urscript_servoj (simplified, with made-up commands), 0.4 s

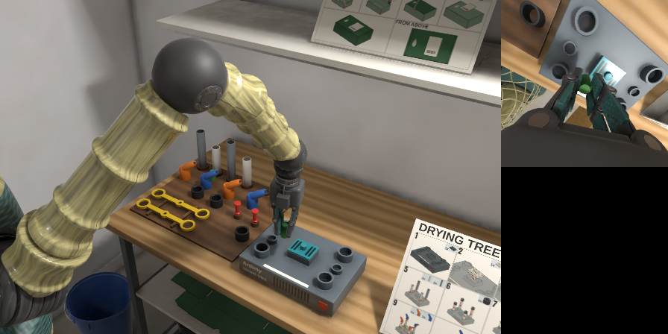R joints 153 28 -6 109 -31 -45 -10, 666 -452 163, 0 1 -100, 26 -97 -1, 19. Torso joints 595. Camera -210 -933 988, 70 47 -54, 56 -83 0
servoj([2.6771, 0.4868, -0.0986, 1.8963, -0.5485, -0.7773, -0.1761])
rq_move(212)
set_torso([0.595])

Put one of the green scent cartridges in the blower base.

servoj([2.6544, 0.6097, -0.1603, 1.7275, -0.5949, -0.8653, -0.3141])
rq_move(234)
